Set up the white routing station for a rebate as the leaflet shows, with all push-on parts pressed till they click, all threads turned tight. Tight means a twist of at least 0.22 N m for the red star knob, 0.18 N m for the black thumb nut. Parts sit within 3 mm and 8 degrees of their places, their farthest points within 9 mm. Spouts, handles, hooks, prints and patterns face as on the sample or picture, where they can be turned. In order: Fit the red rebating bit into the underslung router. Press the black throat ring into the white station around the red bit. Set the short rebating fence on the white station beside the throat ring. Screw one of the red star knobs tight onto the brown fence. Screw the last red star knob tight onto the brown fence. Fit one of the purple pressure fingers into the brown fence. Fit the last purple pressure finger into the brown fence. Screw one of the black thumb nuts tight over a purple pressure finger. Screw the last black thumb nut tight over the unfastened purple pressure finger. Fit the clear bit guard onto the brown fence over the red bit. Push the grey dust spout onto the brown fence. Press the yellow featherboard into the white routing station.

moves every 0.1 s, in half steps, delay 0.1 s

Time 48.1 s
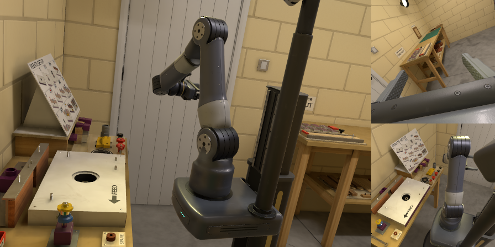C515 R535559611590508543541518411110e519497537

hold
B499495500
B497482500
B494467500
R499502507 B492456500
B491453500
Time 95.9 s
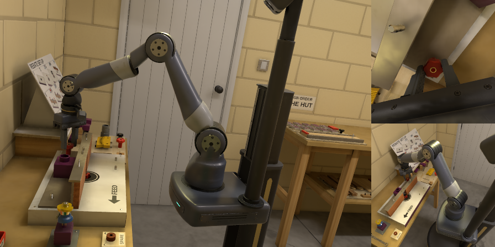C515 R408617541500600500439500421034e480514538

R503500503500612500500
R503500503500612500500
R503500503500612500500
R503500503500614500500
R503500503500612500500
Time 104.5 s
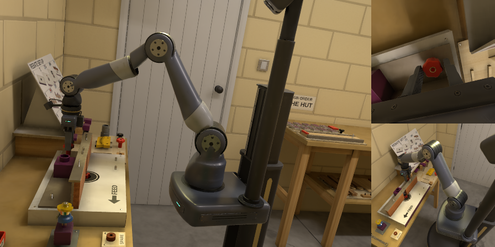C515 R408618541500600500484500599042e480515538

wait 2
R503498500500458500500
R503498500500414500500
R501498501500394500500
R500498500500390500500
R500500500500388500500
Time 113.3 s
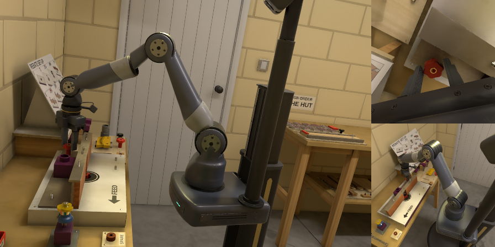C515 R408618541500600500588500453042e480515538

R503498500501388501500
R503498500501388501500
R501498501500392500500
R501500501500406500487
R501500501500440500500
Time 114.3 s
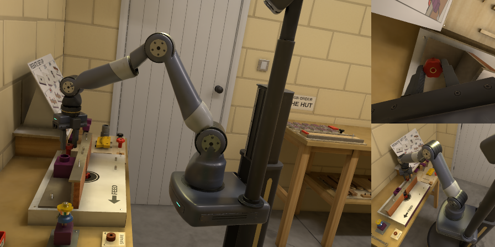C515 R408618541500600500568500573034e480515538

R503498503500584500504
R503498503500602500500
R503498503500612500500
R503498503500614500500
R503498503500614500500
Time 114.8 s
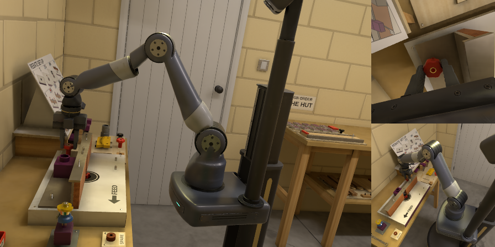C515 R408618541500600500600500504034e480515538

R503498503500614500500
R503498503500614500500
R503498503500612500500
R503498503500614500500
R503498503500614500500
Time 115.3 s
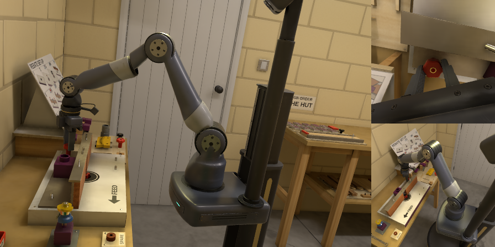C515 R408618541500600500554500416034e480515538

R503498503500614500500
R503498503500614500500
R503498503500614500500
R503498503500614500500
R503498503500614500500
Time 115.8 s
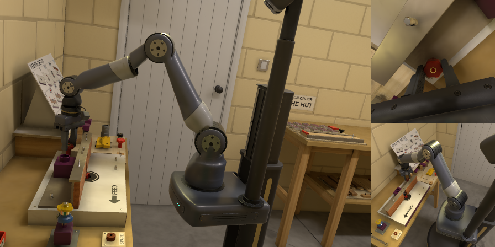C515 R408618541500600500445500417034e480515538

R503498503500614500500
R503498503500614500500
R503498503500614500500
R503498503500614500500
R503498503500614500500
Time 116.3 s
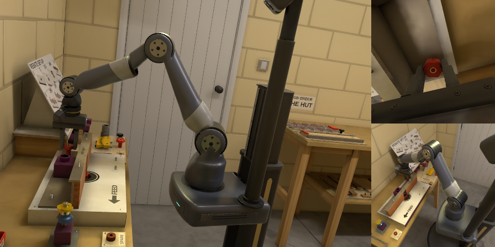C515 R408619541500600500400500495034e480515538

R503498503500614500500
R503498503500610500500
R503498503500596500500
R501498501500576500500
R500498500500544500490
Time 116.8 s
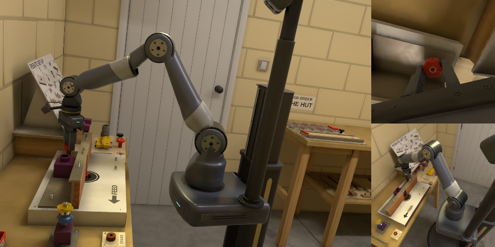C515 R408619541500600500440500580035e480515538

hold
R501498501501506501500
hold
hold
hold
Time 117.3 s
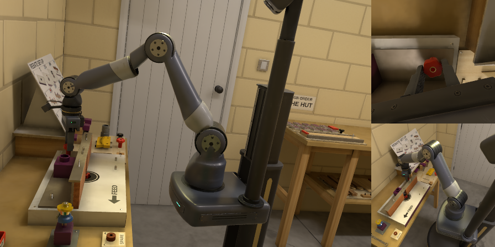C515 R408618541500600500455500589035e480515538

R501500501500504500510
hold
hold
hold
hold
hold
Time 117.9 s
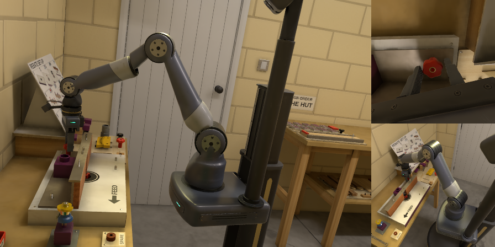C515 R408619541500600500457500590045e480515538

R500482500
R501464501500498500500
R504452504500490500500
R506446508500480500503
R513442521500474500500
R522442538500470500500
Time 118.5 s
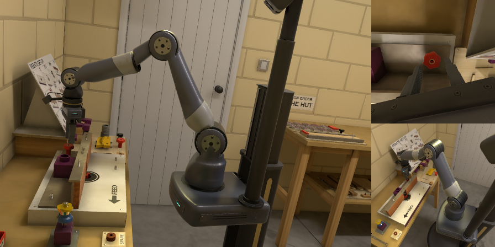C515 R409610542500600500450500587048e484512538

R534460560500466500500
R540484574500464500500
R543502580500464500500
R541512578500464500500
R541516578500464500500
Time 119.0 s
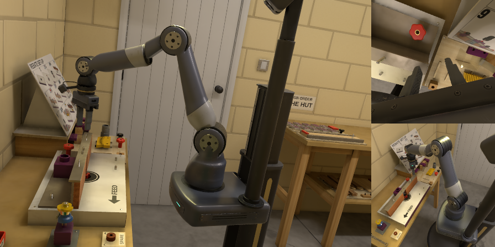C515 R417601558500600500426500567048e493507544

R540516577501464499500
R540516574503464500500
R541516576500464500500
R540514574500464500500
R538516576501464499500
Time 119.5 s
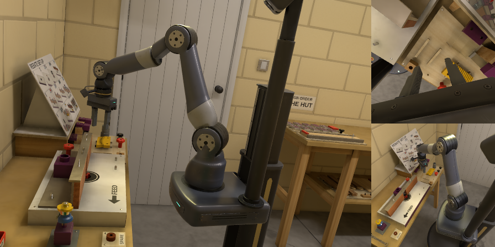C515 R428606578500600499408500539048e497506551

R540516574501464499500
R541516578500464500500
R541516576501464501500
R540520571503464500500
R531526557501468499500
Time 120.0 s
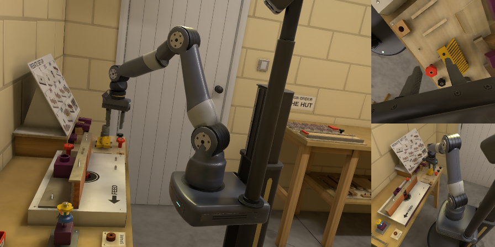C515 R439611599500600500400500506048e499507559

R521532542500470500500
R513536524500476500500
R507534513500482500500
R503530506500488500500
R501526501
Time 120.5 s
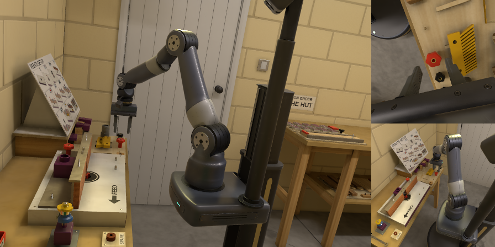C515 R444619609500600499402500481048e497510566

R501514499
hold
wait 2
R500500500
R500506500
R500516500
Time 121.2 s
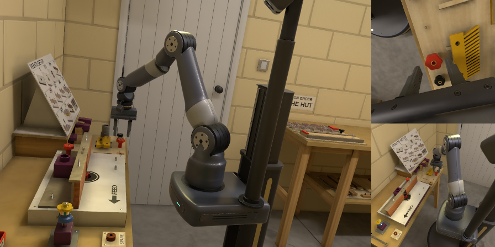C515 R444623609500600500402500478048e496511568

R501524499501500499500
R501524499
R501520499
R500514500
R500510500
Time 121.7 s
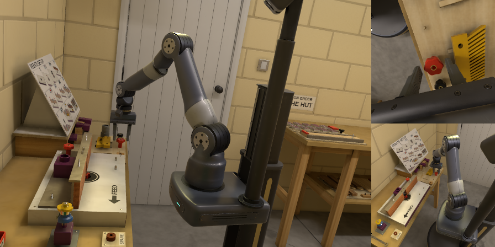C515 R444628609501600500402501478048e494513569

hold
hold
R501498499500500500482
hold
hold
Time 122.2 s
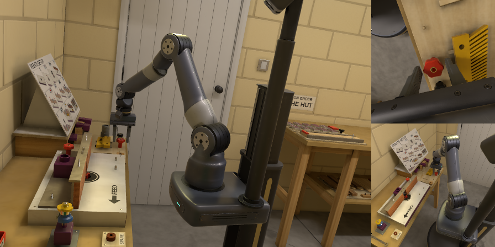C515 R444630609501600500402501478045e493514570

hold
hold
R500498500500500500491
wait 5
R501500499
hold
hold
R501484499
R500466497500498500500
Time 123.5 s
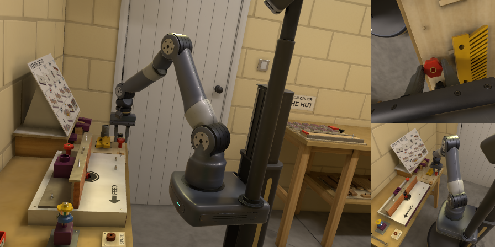C515 R444630609501600500402501478035e493514570

R500450497501490501500
R501440493500482500500
R500428480500474500500
R495422465500470500500
R492428439500468500500
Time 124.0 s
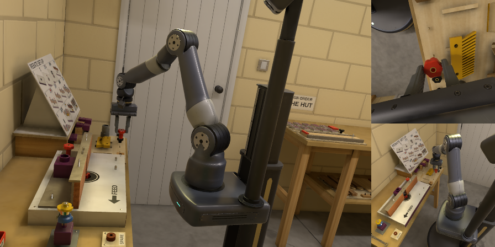C515 R444616607500600500406500467035e499509564

R490442418500466500500
R490460404500464500500
R488474397499464501500
R487484396497464500500
R485486397499464499500
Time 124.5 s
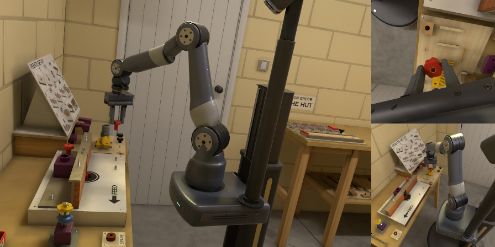C515 R441602585500600501421500438035e507502551

R485486397499464499500
R487484396499464501500
R487486396499464501500
R485484397499464499500
R485484397499462499500
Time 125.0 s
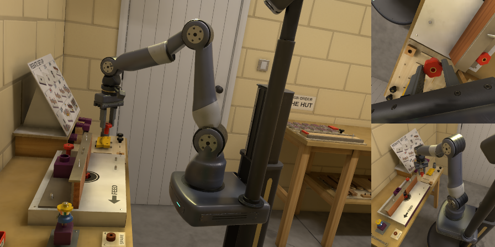C515 R436598554500600501450501414035e510500540

R485486397499464501500
R487486398499464501500
R488484397497464500500
R485484397497464500500
R485486397500464500500
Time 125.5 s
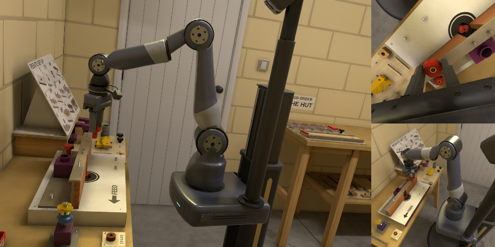C515 R433594529500600500479500402035e510500534

R487486396500462500500
R488484397497462500500
R487484398497464500500
R485486400500464500500
R487486396500464500500
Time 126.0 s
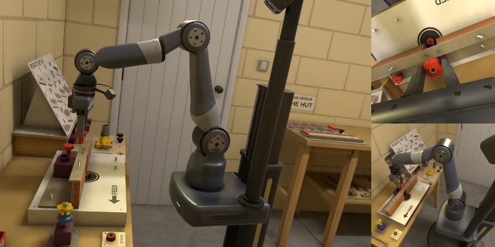C515 R428590501500600500513500401035e504502526

R488490397499464501500
R487504398497464500500
R485520403499464499500
R488546417500464500500
R492564434499466501500
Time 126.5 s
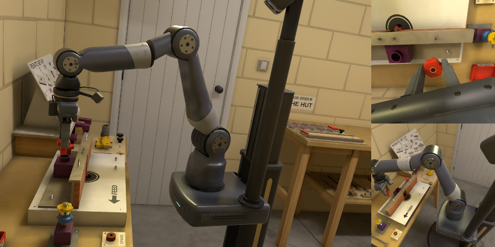C515 R424591473500600500546500411035e495509513

R495568459499468501500
R497564477500472500500
R500550492500476500500
R500538497500482500500
R501528501500490500500
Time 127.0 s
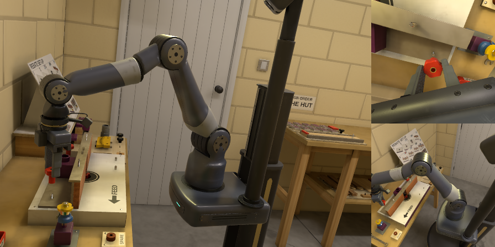C515 R423609462500600500570500429035e487516504

R501522501
R503512503
hold
hold
hold
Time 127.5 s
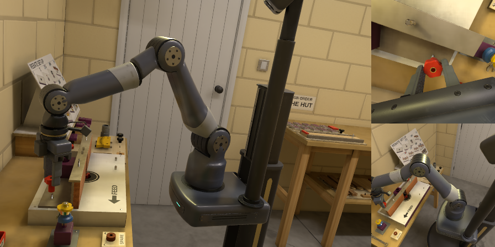C515 R423613462500600501572500431035e487517504

hold
hold
R500498503
hold
R501498504
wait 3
R501504501499498501500
R503512503
R501516504
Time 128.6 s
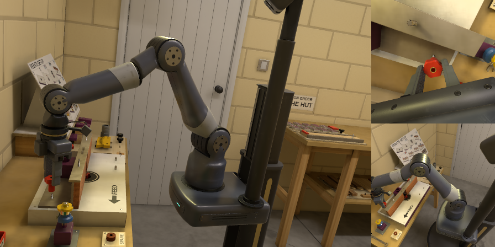C515 R423613462500600500572500431035e487517504

R500516503
R501514501
R501510501
R501504501
hold
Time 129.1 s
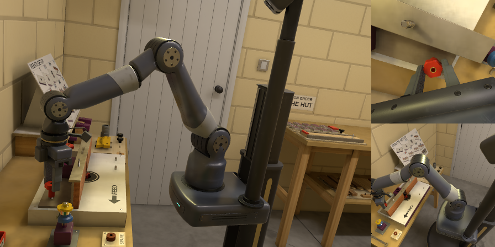C515 R423617462500600500573500431035e486518503

hold
R500500503500536500500
R500500503500574500500
R500500503500598500500
R500500503499608501500
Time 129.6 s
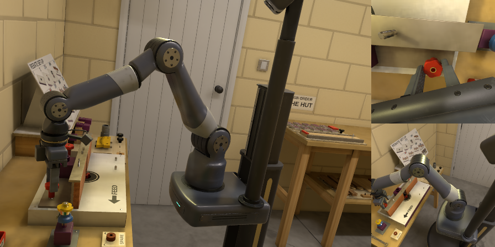C515 R423617462500600500544500410035e485518503

R500500503499612501500
R500500503500612500500
R500500503499612501500
R500500503499612501500
R500500503499612501500
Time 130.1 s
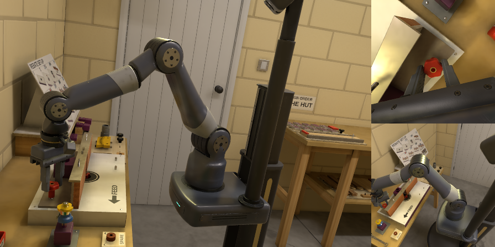C515 R423617462500600500445500416035e485518503

R500500503499612501500
R500500503499612501500
R500500503499614501500
R500500503499614501500
R501500504499610501500
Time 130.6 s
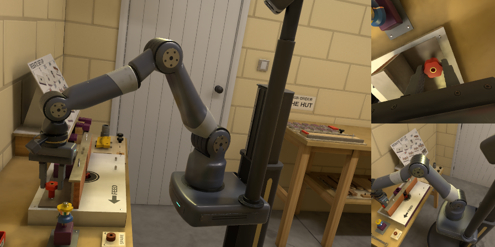C515 R423617462501600500400501506035e485519503

R501502504500602503500
R501502504501588501510
R501502504501552501507
hold
hold
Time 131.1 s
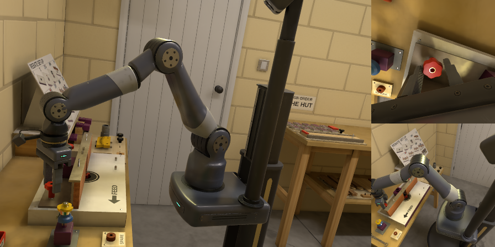C515 R423618463500600500429500571042e485519503

hold
hold
R501498501500454500500
R501498501500408500500
R501498501500390500500
R501498501500388500500
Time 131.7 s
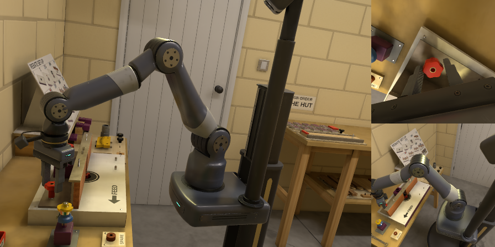C515 R423618463500600500410500543042e485518503

R501498501500388500500
R501498501500390500500
R500498503500388500500
R500498503500388500500
R501498501500386500500
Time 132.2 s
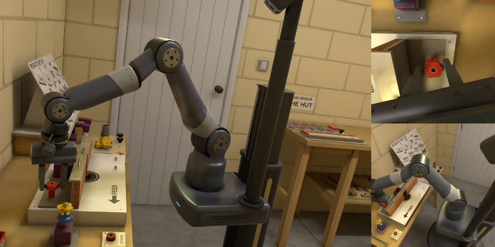C515 R423618463499600500417500444042e485518503

R501498501501386499500
R501498501501388499500
R501498501500388500500
R501498501500388500500
R500498503500388500500
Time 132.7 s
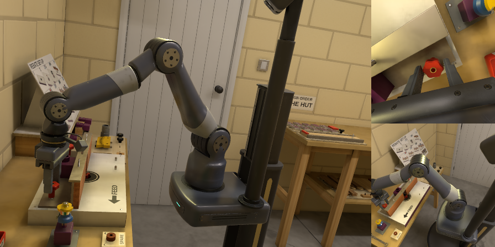C515 R423618462500600500507500400042e485518503

R500500503500388500500
R503500503500388500500
R501498501500388500500
R501498501500388500500
R501498501500386500500
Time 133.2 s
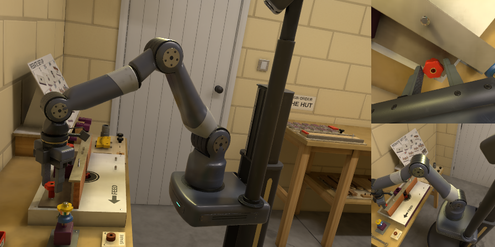C515 R423618462500600500590500456042e485518503

R501498501500386500500
R500498503500388500500
R500498503500388500500
R501498501500388500500
R501498501501388501500
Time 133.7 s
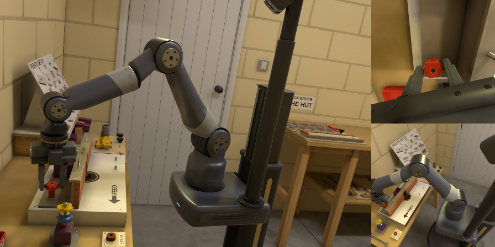C515 R423618463500600500583500556042e485519503

R503500503501388501500
R503500503500386500500
R501498501500388500500
R500498503500396500488
R501498501500436500500
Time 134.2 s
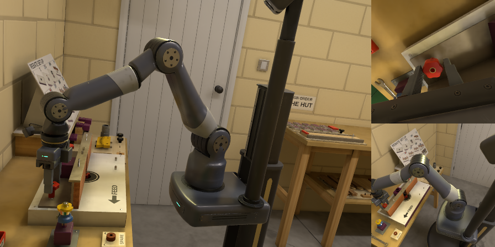C515 R423618463500600500492500600042e485518503

R501498501500476500500
R500498503500494500500
R500498503500498500491
hold
hold
